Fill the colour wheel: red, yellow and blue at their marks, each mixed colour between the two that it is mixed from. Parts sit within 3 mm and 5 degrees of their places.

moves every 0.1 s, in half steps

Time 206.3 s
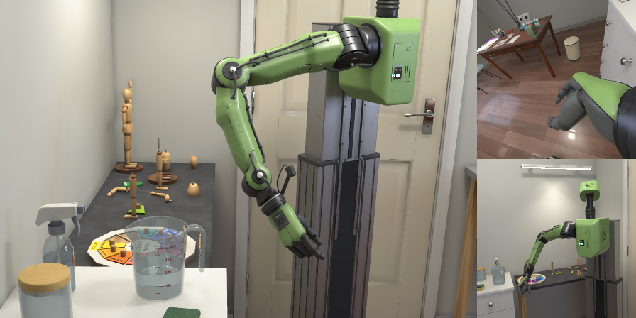C515 R553644581572565524505529404021t515521624i515573625m506543574r490540566e493550636

B500500567
B500500561
B500500550
B500500539
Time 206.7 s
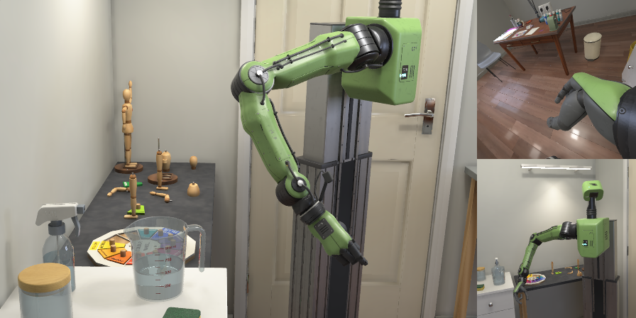C515 R575644575567565536522529407021t515521624i515573625m506543574r490540566e507550618

R498500502 B500500524
B499500510
R496500501 B491500501
B476500499
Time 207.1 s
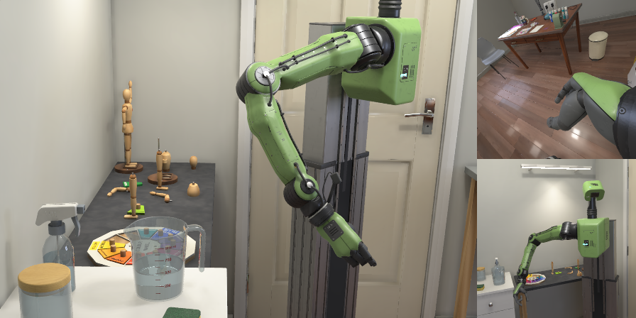C515 R577645576565565538524530408021t515521624i515573625m506543574r490540566e510550615

B461500499
R495496509500500498500 B452500500
R495496507 B451500500
B457500500
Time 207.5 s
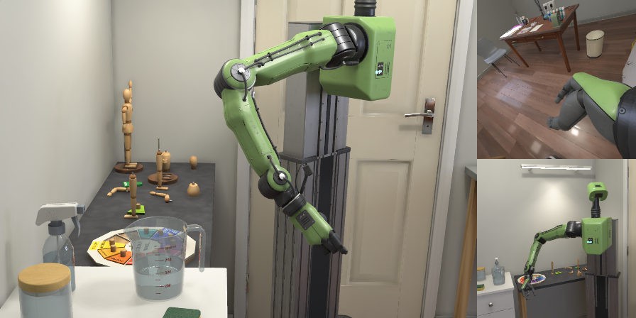C515 R561644592566565538525529408021t515521624i515573625m506543574r490540566e497550629

B470500500
B487500500
B498500497
B502500490
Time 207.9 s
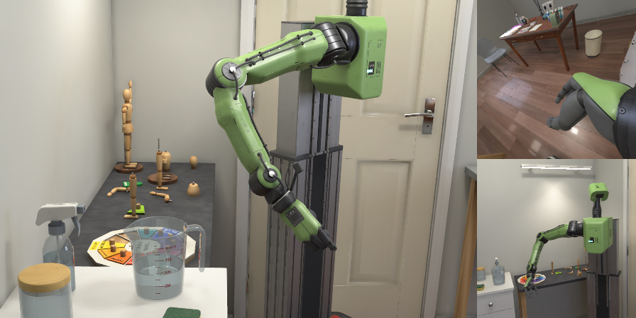C515 R557644595566565538524529407021t515521624i515573625m506543574r490540566e491550635

B501500480
B500500470
B500500462
R498500502 B500500455
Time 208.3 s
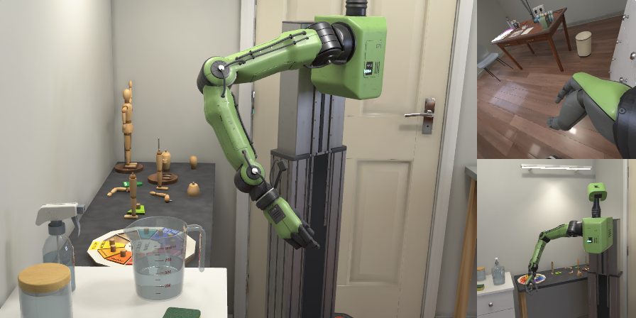C515 R545644598569565531515529406021t515521624i515573625m506543574r490540566e484550642

B500500449
B500500442
R498500500 B500500436
B500500431
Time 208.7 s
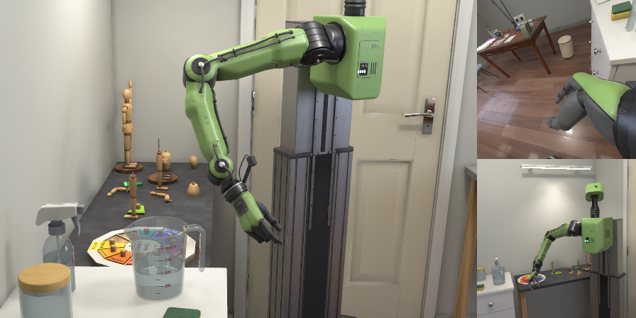C515 R523644606574565518497529404021t515521624i515573625m506543574r490540566e472550660

B500500427
B500500424
B500500421
B500500419
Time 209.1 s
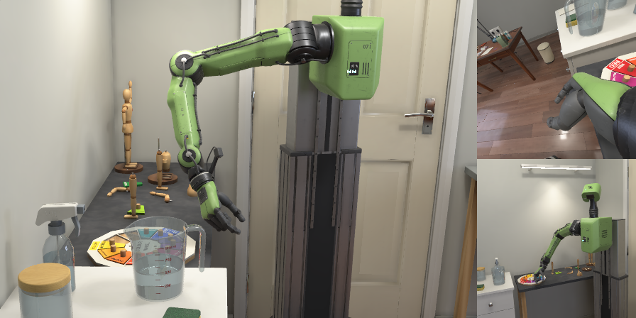C515 R498644622576565500475529408021t515521624i515573625m506543574r490540566e461550686

R500500502 B500500418
B500500418
B500500420
B500500422
